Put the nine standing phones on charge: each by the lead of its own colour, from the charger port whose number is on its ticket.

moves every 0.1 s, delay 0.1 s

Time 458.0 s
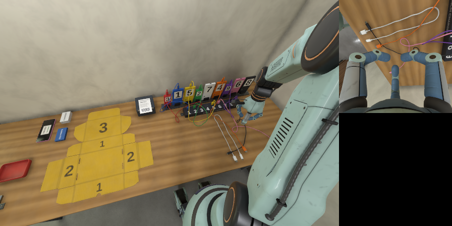C554 R594641340503599487569507572026t500479633i518511633m481510633e561517294

R494495470499544493500
R494495471500543493500
R494495471500542493500
R495496475500536494500
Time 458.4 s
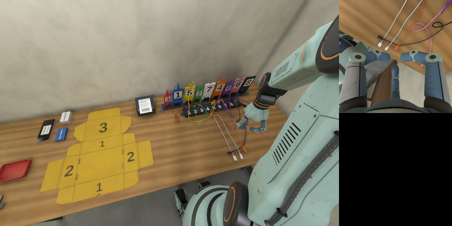C554 R591639325504599485600497506026t500479633i518511633m481510633e558513285

R496497481500528495500
R498498488499518496500
hold
R500500500500501500500
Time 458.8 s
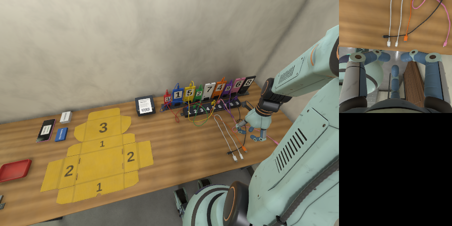C554 R590638319505598483597491478026t500479633i518511633m481510633e556511282

hold
hold
B499497500
B495490500
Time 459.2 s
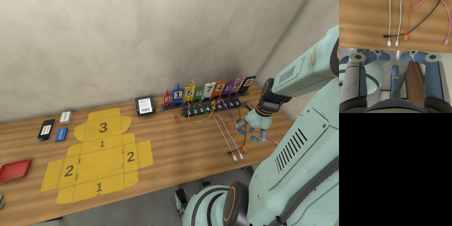C554 R590638319505599484597491478026t500479633i518511633m481510633e557511282

B491482500
B489476500
B488475499
B490479499
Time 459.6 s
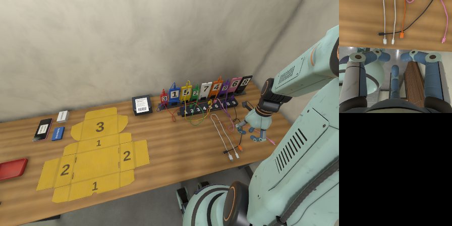C554 R590638319505599484597491478026t500479633i518511633m481510633e558511282

B494487500
hold
hold
hold
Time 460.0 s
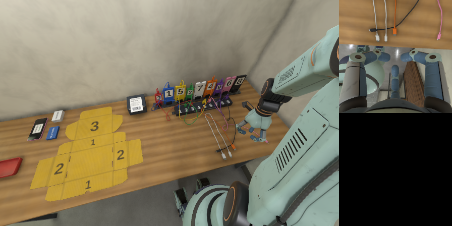C554 R590638319505599484597491478026t500479633i518511633m481510633e556511282

hold
hold
hold
hold
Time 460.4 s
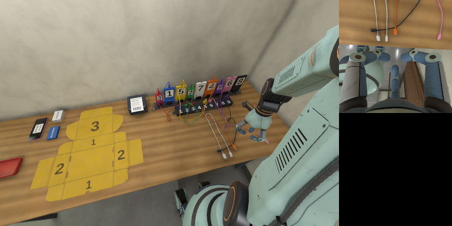C554 R590638319505599484597491478026t500479633i518511633m481510633e556511282

R500513500
R500528500
R500538500499500500500
R500542501
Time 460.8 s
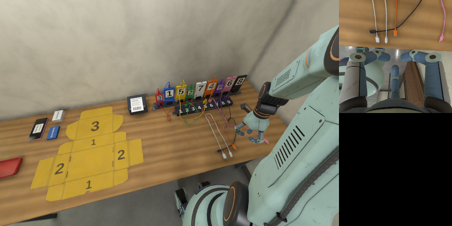C554 R590648320505598483597491478026t500479633i518511633m481510633e560515290

R499544500
R499543500
R500538499
R500529500
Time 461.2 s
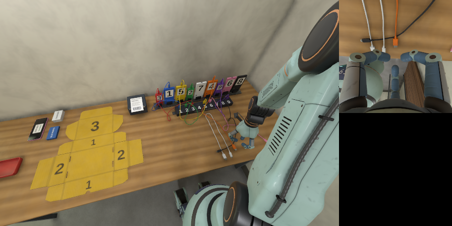C554 R590666320505598482597491478026t500479633i518511633m481510633e567525303

R500516500
hold
R500500499501500500500
hold
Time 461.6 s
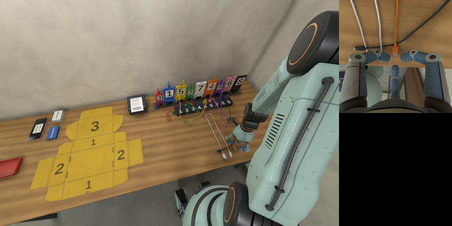C554 R590670320505598483597491478026t500479633i518511633m481510633e568528306

hold
R500510498496501499500
R501519496493501498500
R501520497494500498500
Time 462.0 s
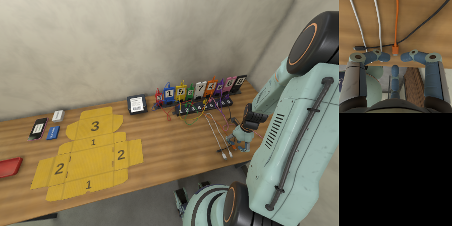C554 R590674319506597478597489478026t500479633i518511633m481510633e569532310

R500515498497499498500
R500511499499500499500
R500508500
R500505502
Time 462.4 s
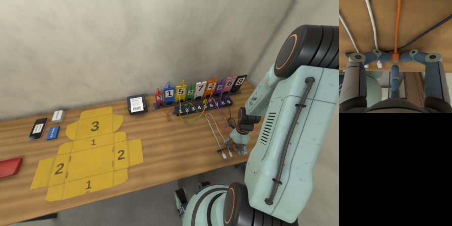C554 R590679318507597475597487478025t500479632i518511633m481510633e570536314

R499503503501500500500t500505501i496498500m505498500
R499503503505500501500t500502499i497497498m503499498
R500503502508500502500t500503499i495496497m506497497
R501503501506500502500t500503499i495496497m505497497
